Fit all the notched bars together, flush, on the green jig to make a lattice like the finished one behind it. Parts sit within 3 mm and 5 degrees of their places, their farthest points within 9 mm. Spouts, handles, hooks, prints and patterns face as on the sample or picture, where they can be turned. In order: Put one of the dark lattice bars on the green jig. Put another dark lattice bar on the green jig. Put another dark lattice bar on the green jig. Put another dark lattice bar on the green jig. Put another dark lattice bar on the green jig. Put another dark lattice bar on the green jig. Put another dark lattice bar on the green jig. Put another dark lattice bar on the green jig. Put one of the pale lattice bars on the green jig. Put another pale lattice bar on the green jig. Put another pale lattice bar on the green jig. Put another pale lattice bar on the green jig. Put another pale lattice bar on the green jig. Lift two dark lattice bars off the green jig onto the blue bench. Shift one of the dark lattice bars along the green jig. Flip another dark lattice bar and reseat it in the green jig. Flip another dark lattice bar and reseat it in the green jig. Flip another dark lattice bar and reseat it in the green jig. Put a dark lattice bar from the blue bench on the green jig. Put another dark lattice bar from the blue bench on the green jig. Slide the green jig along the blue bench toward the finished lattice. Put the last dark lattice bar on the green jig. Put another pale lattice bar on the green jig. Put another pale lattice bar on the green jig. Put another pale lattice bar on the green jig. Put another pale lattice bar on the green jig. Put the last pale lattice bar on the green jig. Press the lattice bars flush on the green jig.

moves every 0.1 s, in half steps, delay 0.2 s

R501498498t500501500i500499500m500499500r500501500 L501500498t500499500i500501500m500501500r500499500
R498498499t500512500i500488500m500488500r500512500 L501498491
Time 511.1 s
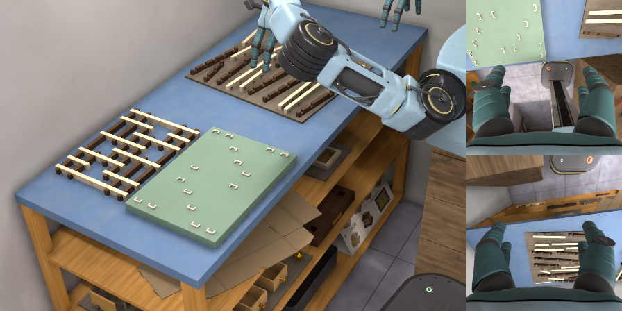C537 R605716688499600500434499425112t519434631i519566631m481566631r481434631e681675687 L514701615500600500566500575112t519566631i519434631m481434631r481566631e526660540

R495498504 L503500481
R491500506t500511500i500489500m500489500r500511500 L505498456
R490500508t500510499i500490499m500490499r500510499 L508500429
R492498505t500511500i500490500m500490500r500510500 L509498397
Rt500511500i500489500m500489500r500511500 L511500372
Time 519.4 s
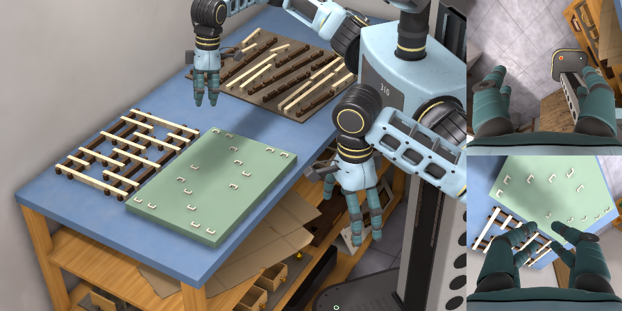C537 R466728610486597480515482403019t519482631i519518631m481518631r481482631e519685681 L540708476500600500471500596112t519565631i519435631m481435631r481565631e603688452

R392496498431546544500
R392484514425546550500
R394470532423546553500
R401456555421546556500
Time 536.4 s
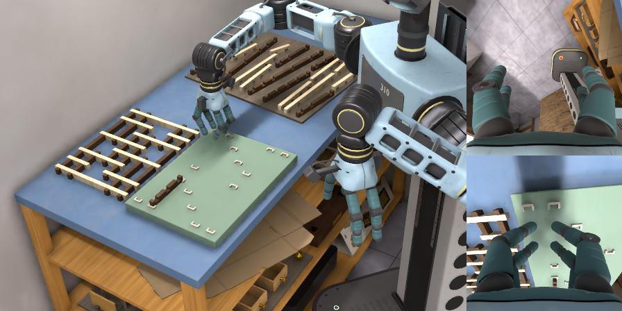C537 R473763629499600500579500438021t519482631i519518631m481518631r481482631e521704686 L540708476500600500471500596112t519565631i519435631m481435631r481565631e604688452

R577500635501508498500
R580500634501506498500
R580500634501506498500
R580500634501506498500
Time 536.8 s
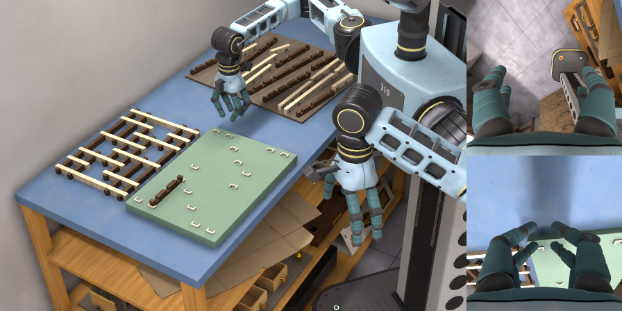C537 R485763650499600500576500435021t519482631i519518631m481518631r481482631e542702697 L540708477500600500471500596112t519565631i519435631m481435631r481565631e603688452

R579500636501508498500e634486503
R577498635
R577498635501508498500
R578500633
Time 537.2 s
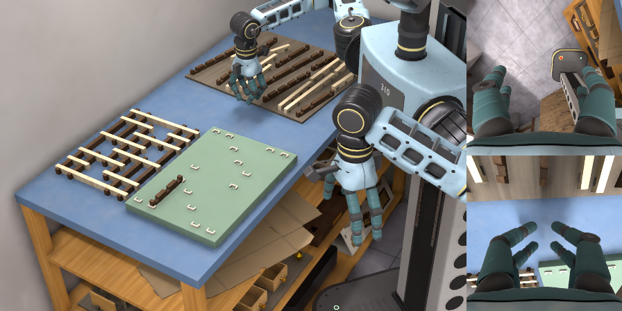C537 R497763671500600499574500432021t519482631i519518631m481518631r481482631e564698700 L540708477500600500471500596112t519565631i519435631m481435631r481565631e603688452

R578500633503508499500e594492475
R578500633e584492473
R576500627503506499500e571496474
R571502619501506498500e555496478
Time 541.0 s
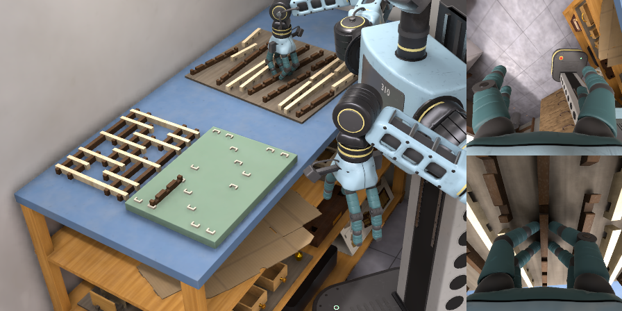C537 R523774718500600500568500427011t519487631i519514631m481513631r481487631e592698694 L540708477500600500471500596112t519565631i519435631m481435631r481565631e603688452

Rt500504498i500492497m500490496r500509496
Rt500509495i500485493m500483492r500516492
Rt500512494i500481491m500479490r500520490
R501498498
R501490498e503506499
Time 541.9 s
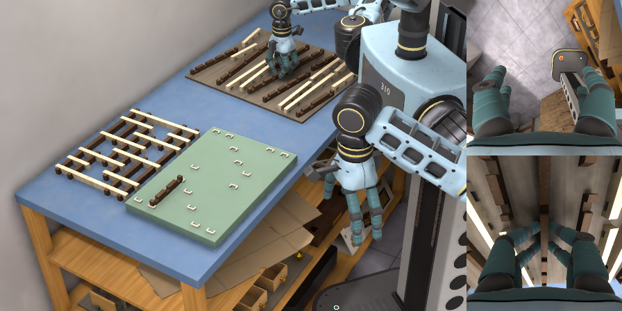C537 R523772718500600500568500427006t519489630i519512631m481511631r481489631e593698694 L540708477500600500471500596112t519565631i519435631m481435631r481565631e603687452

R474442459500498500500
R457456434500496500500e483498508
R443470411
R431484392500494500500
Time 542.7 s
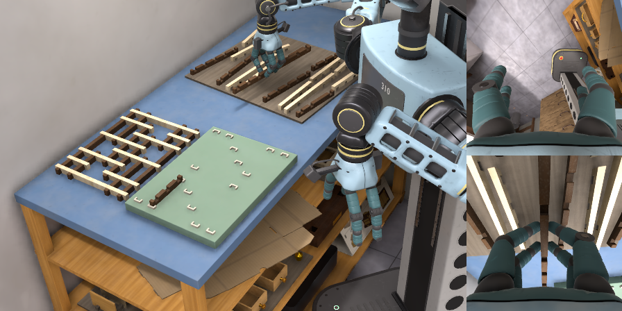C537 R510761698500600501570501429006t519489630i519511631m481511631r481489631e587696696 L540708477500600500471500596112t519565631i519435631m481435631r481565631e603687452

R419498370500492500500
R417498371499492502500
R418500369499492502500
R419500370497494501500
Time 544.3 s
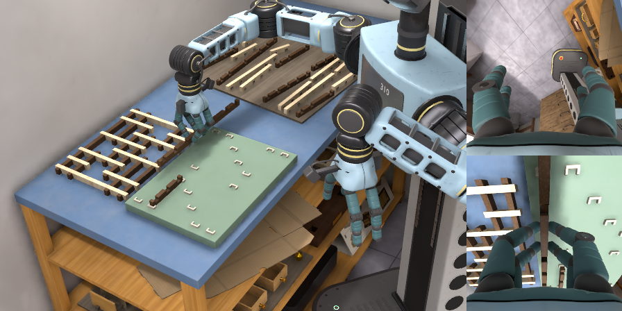C537 R457760618501600500581499441006t519489630i519511631m481511631r481489631e511706676 L540708476500600500471500596112t519565631i519435631m481435631r481565631e604688452

R450504423
R462514445499496502500
R474522462
R484524480
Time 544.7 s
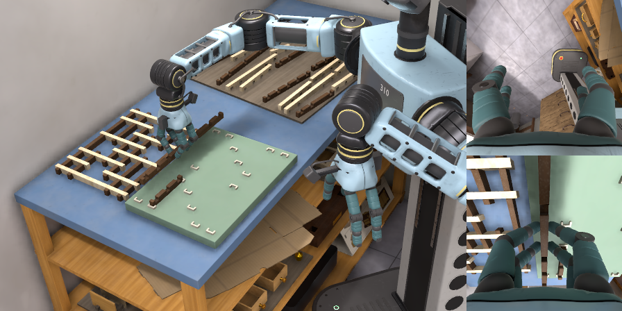C537 R448761603501600501582500443006t519489630i519511631m481511631r481489631e501706660 L540708476500600500471500596112t519565631i519435631m481435631r481565631e604688452

R492522490
R497516498
hold
hold
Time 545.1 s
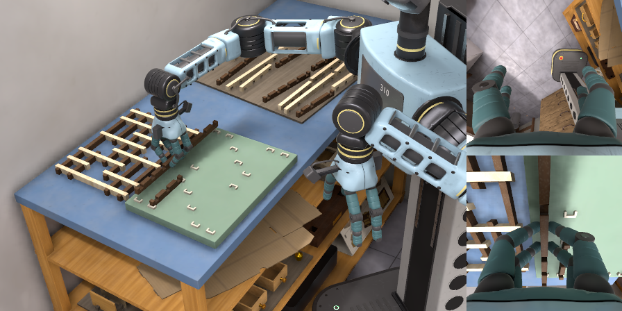C537 R445765599501600500583499444006t519489630i519511631m481511631r481489631e499707654 L540708476500600500471500596112t519565631i519435631m481435631r481565631e604688452

hold
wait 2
Rt499510496i501482491m501481490r501519491
hold
R502498504
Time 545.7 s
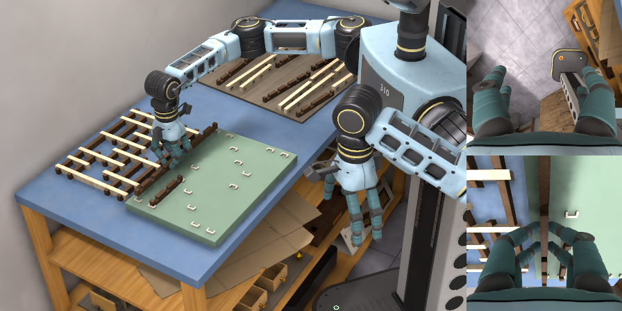C537 R444766599500600500583500444006t519489630i519511631m481511631r481489631e499708653 L540708476500600500471500596112t519565631i519435631m481435631r481565631e604688452

hold
hold
hold
hold
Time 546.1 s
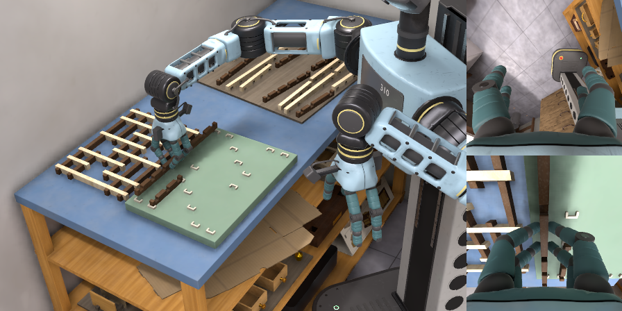C537 R445765600500600500583500444006t518489630i519511630m481511631r481489631e499708654 L540708476500600500471500596112t519565631i519435631m481435631r481565631e604688452

R503506499
R504512500501498503500
R504516500
R504516500
R503514499500500500500
R502512501
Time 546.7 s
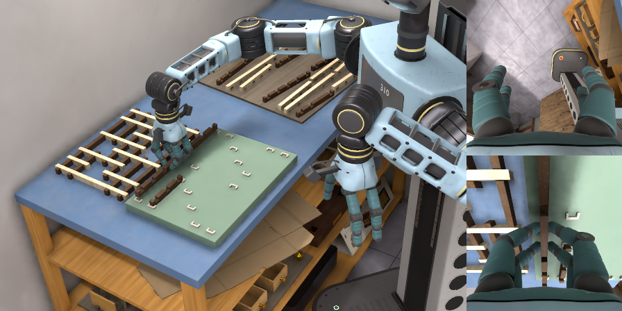C537 R445767600500600500583501444006t518489630i519511630m481511631r481489631e499708654 L540708476500600500471500596112t519565631i519435631m481435631r481565631e604688452

R502510501
R502508501t500507497i500486493m500485493r500514493
Rt500502499i500495498m500495498r500505498
Rt500499500i500501500m500501500r500499500
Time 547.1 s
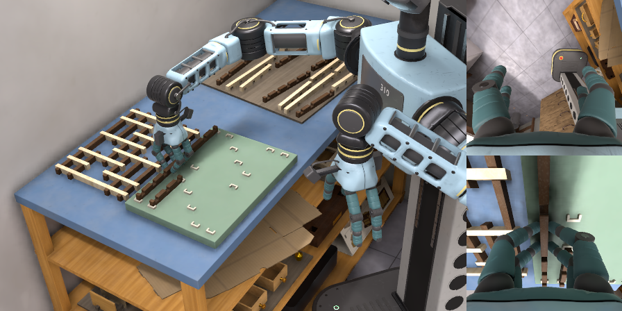C537 R445769599500600500583500444006t518489630i519511630m481511631r481489631e499709654 L540708476500600500471500596112t519565631i519435631m481435631r481565631e604688452

Rt500497500i500504500m500503500r500497500
Rt500496500i500504500m500504500r500496500
hold
Rt500499500i500502500
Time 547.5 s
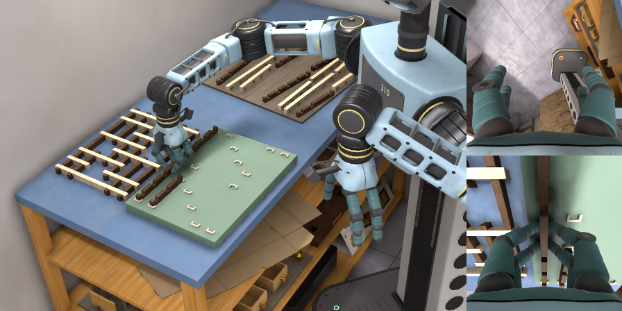C537 R445770599500600500583501444011t518486630i519514630m481513631r481486631e499709654 L540708476500600500471500596112t519565631i519435631m481435631r481565631e604688452

Rm500503500
hold
hold
R502490501m500501500
R502482501m500499500
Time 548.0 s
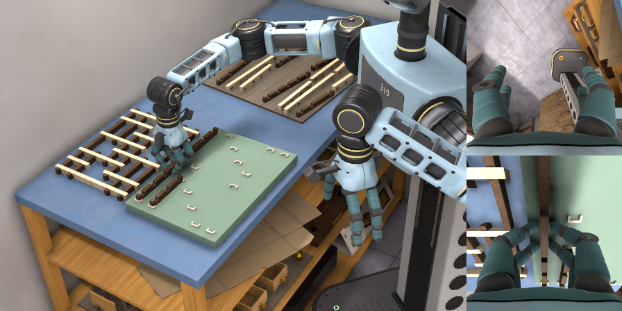C537 R445770599500600500583500444015t518485630i519516630m481516631r481484631e499710654 L540708476500600500471500596112t519565631i519435631m481435631r481565631e604688452

R502470504t500499500i500501500m500501500r500499500
R503462507501500503500
R504464519502500504500t500498500r500499500
R508472536502502504500t500498501i500501501r500499500
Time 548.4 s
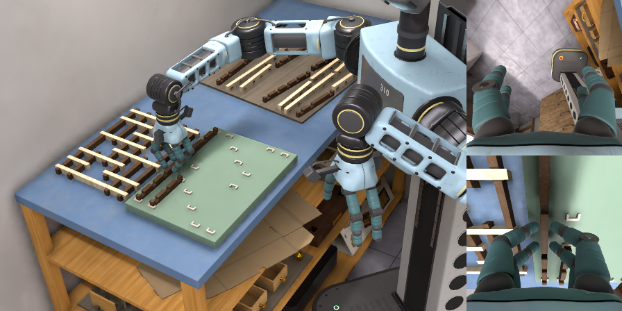C537 R445767599499600500583501445016t518484630i519516630m481516631r481483631e499709654 L540708476500600500471500596112t519565631i519435631m481435631r481565631e604688452

R512482562504504505500
R517490589504504505500
R519496614504504505500
R523500631504506505500
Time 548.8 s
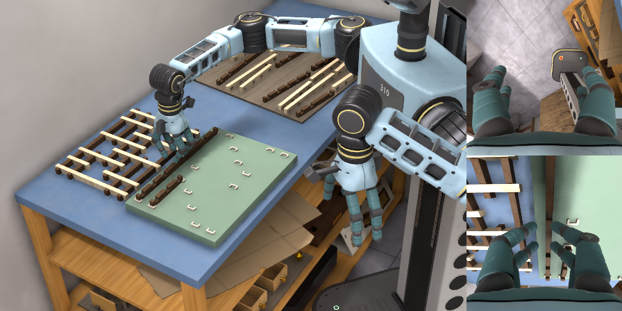C537 R446763605497600502583504444019t518482631i519518631m481517631r481482631e500707658 L540708476500600500471500596112t519565631i519435631m481435631r481565631e604688452

R524500641504506505500
R525500647504506505500
R527500648504506505500
R527500648505506503500
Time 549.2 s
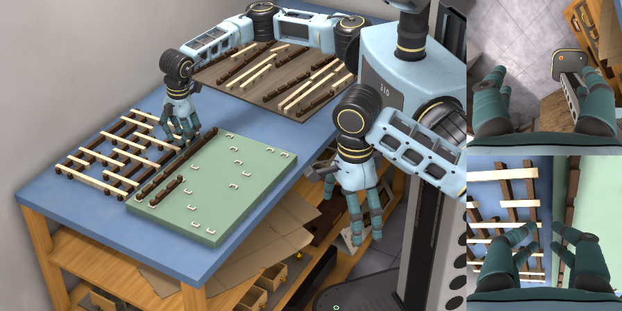C537 R449763625494600504581507441020t518482631i519518631m481517631r481482631e508706672 L540708476500600500471500596112t519565631i519435631m481435631r481565631e604688452

R527498648505506503500
R525498649504506505500
R525498649504508505500
R525500649506508506500
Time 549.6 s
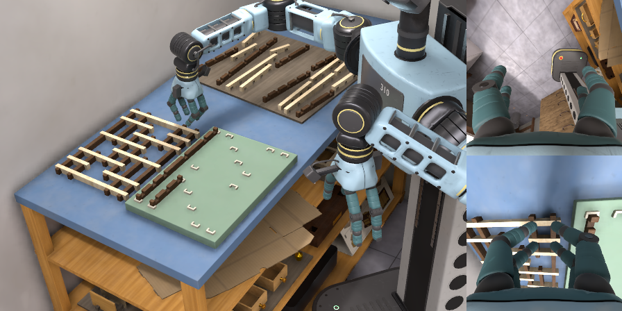C537 R453763648492599506579510439020t518482631i519518631m481517631r481482631e520705685 L540708476500600500471500596112t519565631i519435631m481435631r481565631e604688452

R527498648507508504500
R527498648507506504500
R527498648507506504500
R527500648506506506500
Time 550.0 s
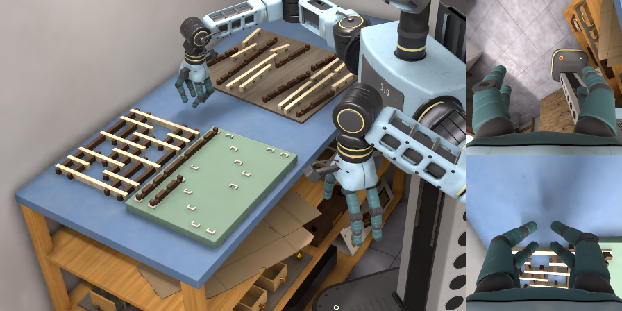C537 R456763671489599508576514436020t518482631i519518631m481517631r481482631e533703693 L540708477500600500471500596112t519565631i519435631m481435631r481565631e603688452

R527498648506506506500
R527498648506506506500
R527498648506508506500
R525498649
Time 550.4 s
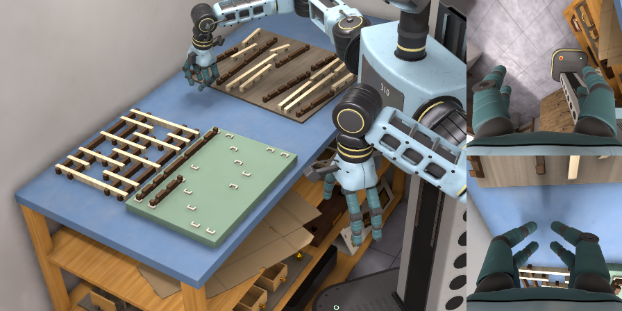C537 R460763694487599511574517434020t518482631i519518631m481517631r481482631e542702697 L540708477500600500471500596112t519565631i519435631m481435631r481565631e603688452

R527498648505508503500
R527498648505506503500e508504503
R525498639507506504500e497506501
R522500628505506503500e487508499
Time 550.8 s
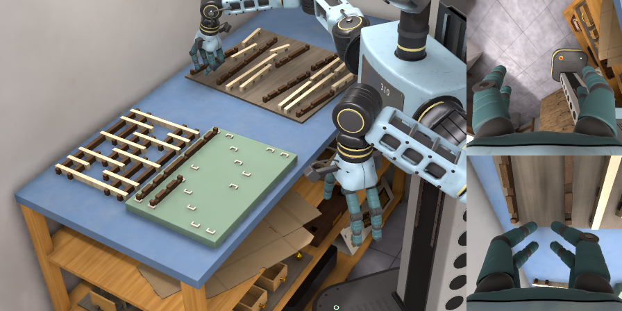C537 R464763718485598513571520432020t518482631i519518631m481517631r481482631e547700698 L540708477500600500471500596112t519565631i519435631m481435631r481565631e603688452

R521508611505506503500e479506496
R516514593e472506492
R514518571e472506492
R508516550502502501500e474506493
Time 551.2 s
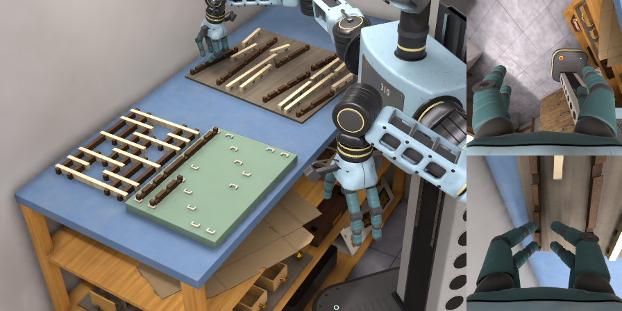C537 R467764738484598515568522430020t518482631i519518631m481517631r481482631e546701698 L540708477500600500471500596112t519565631i519435631m481435631r481565631e603688452

R505512529e481506493
R502506515e487504494
Re494502498
hold
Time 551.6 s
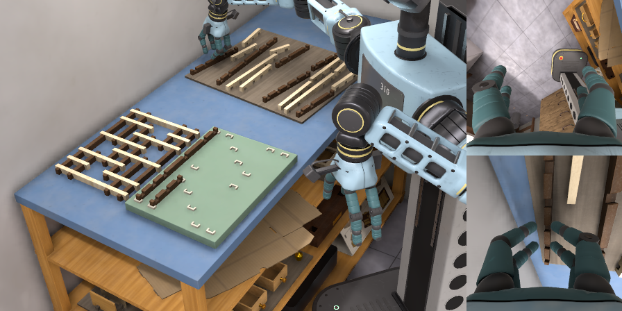C537 R468766746484597516568522430020t518482631i519518631m481517631r481482631e542702697 L540708477500600500471500596112t519565631i519435631m481435631r481565631e603688452

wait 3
R504498498
R503498495
hold
hold
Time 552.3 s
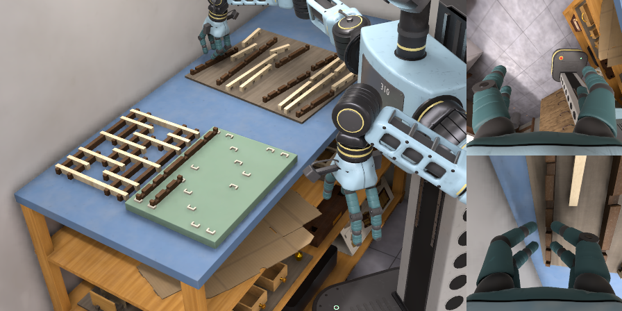C537 R468767746484597516567523430020t518482631i519518631m481517631r481482631e541702696 L540708477500600500471500596112t519565631i519435631m481435631r481565631e603688452

hold
R503498499
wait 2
R504508500501502498500
R503518502
R503528502
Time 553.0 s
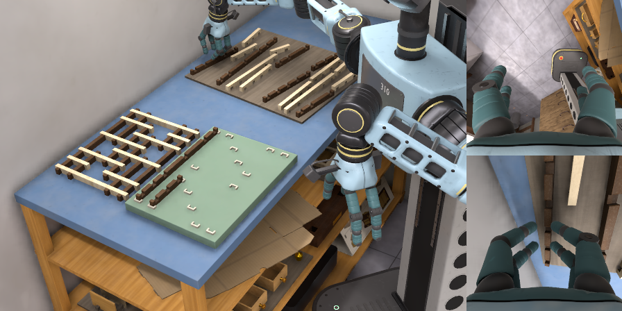C537 R469767746484597516567523430020t518482631i519518631m481517631r481482631e542702697 L540708477500600500471500596112t519565631i519435631m481435631r481565631e603688452

R504532500
R503528499
R503522499
hold
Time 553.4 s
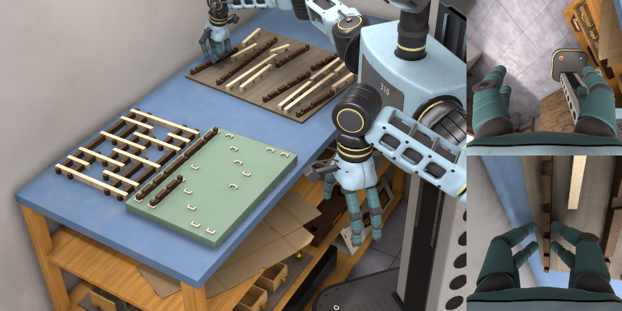C537 R469771746485597517567522429020t518482631i519518631m481517631r481482631e540703696 L540708477500600500471500596112t519565631i519435631m481435631r481565631e603688452

hold
Ri500501500
Rt500505500i500495500m500496500r500505500
hold
Rt500505500
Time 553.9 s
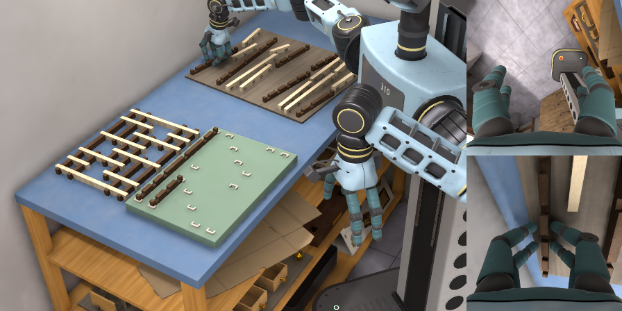C537 R469773746485597517567523429019t518482631i519517631m481517631r481482631e540703696 L540708477500600500471500596112t519565631i519435631m481435631r481565631e603688452

Rt500505500i500495500m500496500r500505500
Rt500501500i500500501m500496500r500505500
Ri500500499m500498500r500501500
Rt500505497i500492496m500494497r500506497
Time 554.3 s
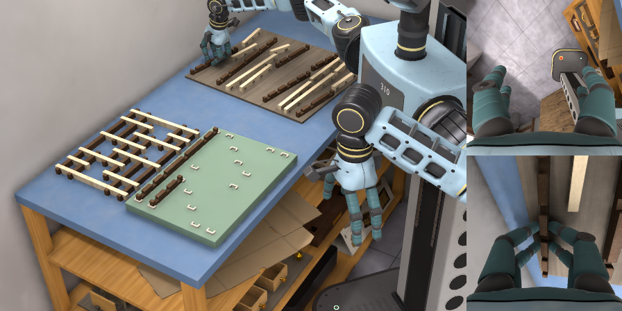C537 R469773746485597517567522429010t518487631i519513631m481514631r481487631e540703696 L540708477500600500471500596112t519565631i519435631m481435631r481565631e603688452

Rt500510496i500485493m500487494r500513494
Rt500514494i500479490m500481491r500519490
Rt500512495i500480491r500518491
R503494499
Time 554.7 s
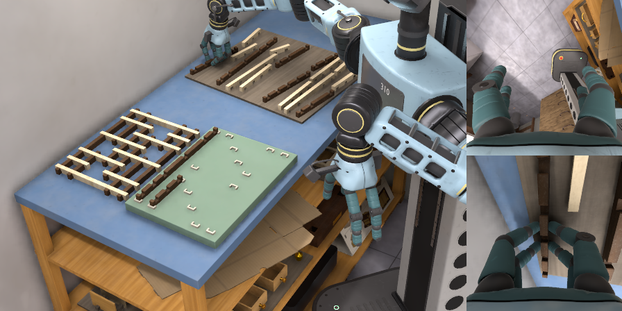C537 R469773746485597517567523429008t518488630i519512631m481513631r481489631e540703696 L540708477500600500471500596112t519565631i519435631m481435631r481565631e603688452

R503486499r500517492
R501472498
R501454498
R502446494500504500500
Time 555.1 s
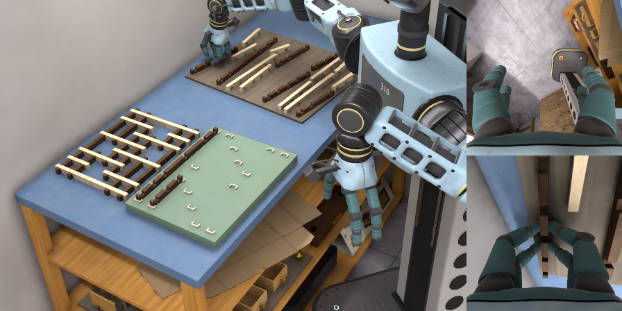C537 R469773746485597517567523429006t518489630i519512631m481512630r481489630e540703696 L540708477500600500471500596112t519565631i519435631m481435631r481565631e603688452

R501446487500510500500
R499456471500518500500
R498470456500528500500
R496482436500538500500
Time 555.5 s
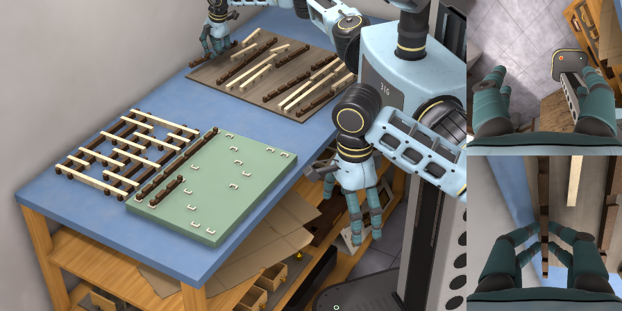C537 R469766746485597517566522428006t518489630i519512631m481512630r481489630e542702697 L540708477500600500471500596112t519565631i519435631m481435631r481565631e603688452

R495490416500544500500
R494494399499548502500e516500505
R492498386499550502500e507502504
R493498381499552502500e497504501
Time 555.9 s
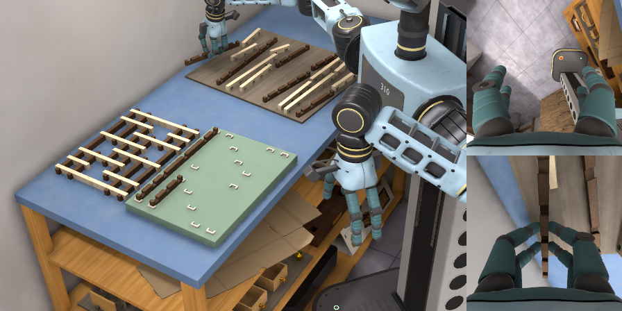C537 R468762738488597520552523418006t518489630i519512631m481512630r481489630e545701698 L540708477500600500471500596112t519565631i519435631m481435631r481565631e603687452

R492500379497552501500e487502499
R491500378497552501500e477504495
R491500378498550499500
R491500378498550499500
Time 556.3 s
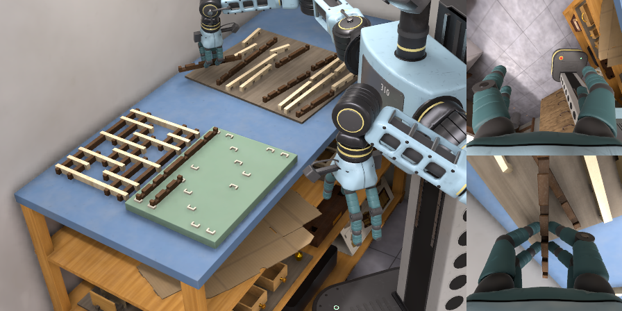C537 R467762720493597523528524407006t518489630i519512631m481512630r481489630e546701698 L540708477500600500471500596112t519565631i519435631m481435631r481565631e603688452

R491498378498550499500
R491498378497552501500
R491498380497552501500
R492500386498552499500
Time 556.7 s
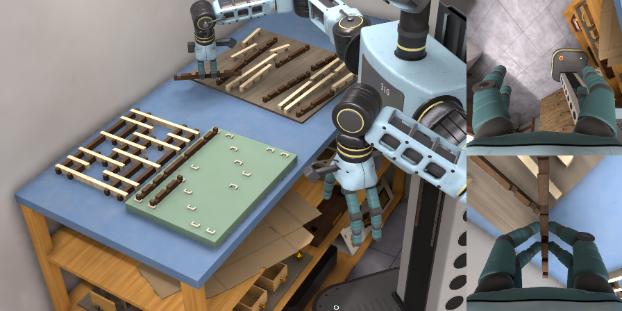C537 R465762701500597524502524403006t518489630i519512631m481512630r481489630e541702696 L540708477500600500471500596112t519565631i519435631m481435631r481565631e603688452

R492500393498552499500
R493500403498550499500
R495502416500550500500
R497508431500544500500
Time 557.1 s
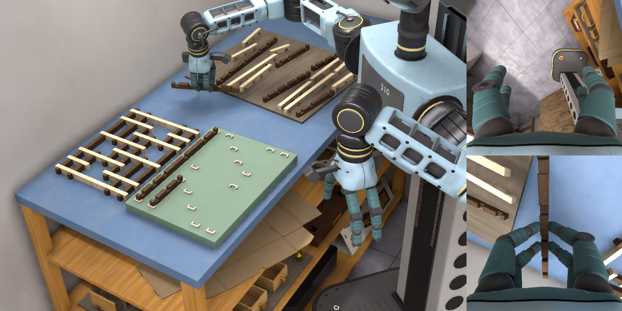C537 R463762683506597522475523406006t518489630i519512631m481512630r481489630e533703693 L540708477500600500471500596112t519565631i519435631m481435631r481565631e603688452

R498518447500538500500e470502483
R499530464497528501500
R501542477497518501500
R501548487497510501500
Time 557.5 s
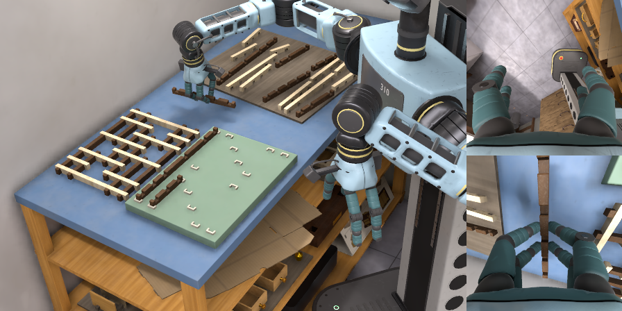C537 R462763671511597521452523415006t518489630i519512631m481512630r481489630e527705689 L540708476500600500471500596112t519565631i519435631m481435631r481565631e603688452

R500550493500506500500
R501544498
R502536501
R502524501
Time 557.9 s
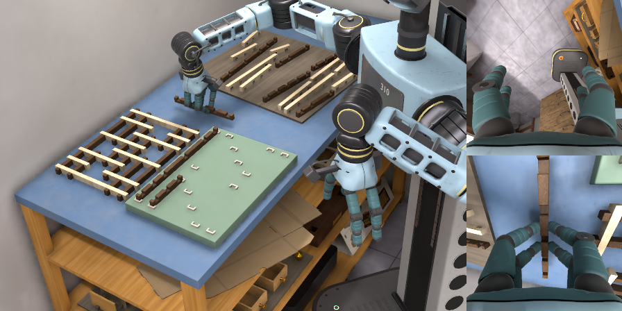C537 R462770668513597519445523419006t518489630i519512631m481512630r481489630e525706688 L540708477500600500471500596112t519565631i519435631m481435631r481565631e604688452

R503514499
Rt500505498i500490496m500490496r500508497
Rt500501500i500501500m500501500r500501500
Rt500498500i500502500m500502500r500498500
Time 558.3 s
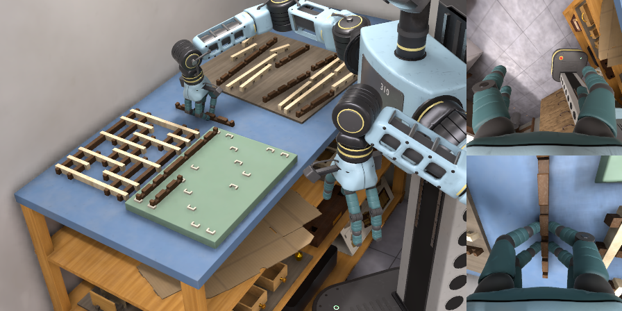C537 R462775668513597519445523420006t518489630i519512631m481512630r481489630e524707687 L540708477500600500471500596112t519565631i519435631m481435631r481565631e604688452

Rt500496500i500504500m500504500r500496500
Ri500504500m500503500
Rm500503500
Rm500504501
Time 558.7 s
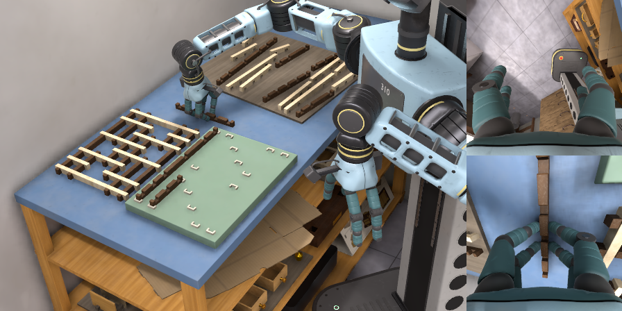C537 R462775668513597519445523420011t518486631i519513630m481514630r481487631e524707687 L540708476500600500471500596112t519565631i519435631m481435631r481565631e604688452

Ri500504501
Ri500505501m500504501
Rm500505501
Ri500505501
Rm500505501
Ri500505502m500505501
hold
Ri500505502
R500496500499500502500
R500488500495500504500
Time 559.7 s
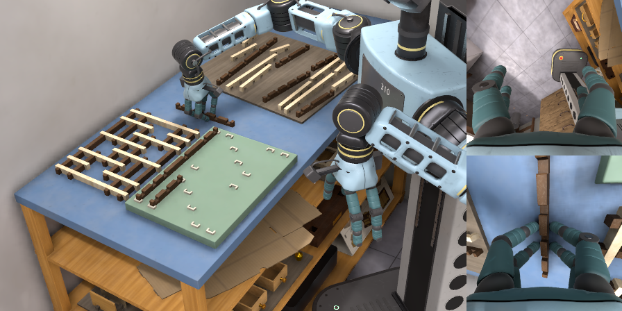C537 R462775668513597519445523420015t518484631i519516630m481517630r481485631e524707687 L540708476500600500471500596112t519565631i519435631m481435631r481565631e603688452

R502476501491500506500
R502466501487500509500m500499501r500499500
R503462502486500510500t500499500i500499499m500498500r500498500
R504470500484498511500t500498500i500498499
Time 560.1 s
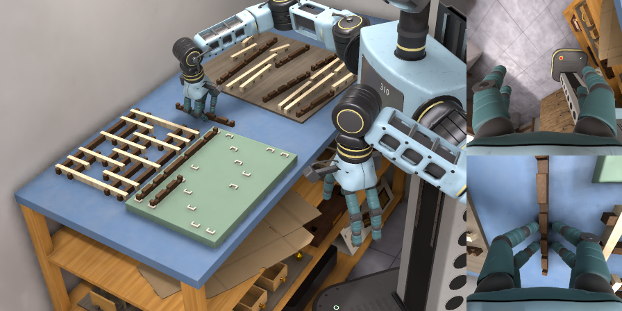C537 R462774668511598516444520419019t518484631i519520632m481520631r481485631e525706688 L540708476500600500471500596112t519565631i519435631m481435631r481565631e603688452

R503478502482498513500
R503488502482498513500
R503494502484500511500r500499500
R503498502487500509500
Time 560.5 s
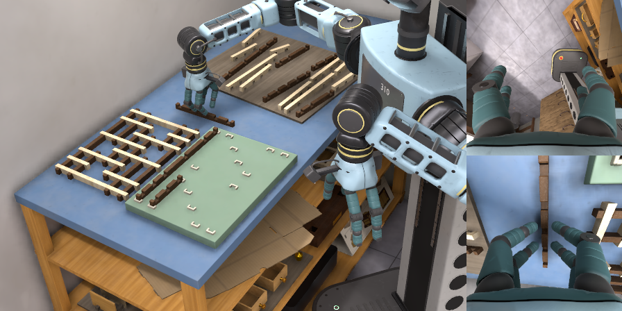C537 R462769668505600508444509418020t518483631i519519631m481518631r481483631e529705691 L540708476500600500471500596112t519565631i519435631m481435631r481565631e604688452

R502498501490500505500
hold
hold
hold
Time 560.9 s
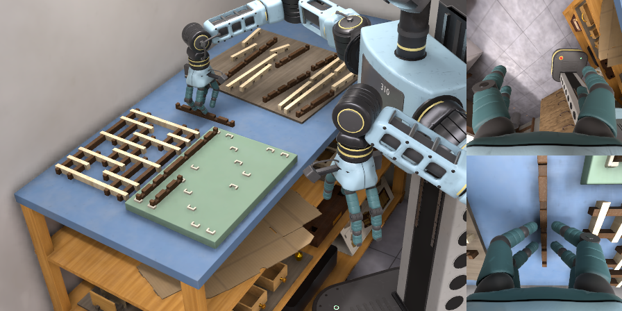C537 R462769668501600501444501417020t518482631i519518631m481518631r481482631e533704693 L540708477500600500471500596112t519565631i519435631m481435631r481565631e604688452

hold
hold
hold
R503500502
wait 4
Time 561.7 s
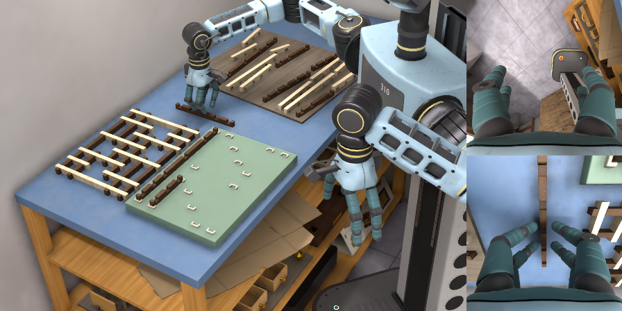C537 R462769668500600500444500417020t518482631i519518631m481518631r481482631e534704693 L540708477500600500471500596112t519565631i519435631m481435631r481565631e603688452

R502508501
R503520502
R503530502
R503534502
R502530501
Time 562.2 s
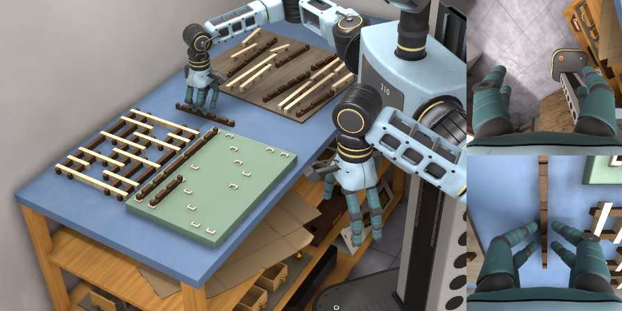C537 R462771669500600500444500417020t518482631i519518631m481518631r481482631e534704693 L540708477500600500471500596112t519565631i519435631m481435631r481565631e604688452

R502522501
R501512498
hold
hold
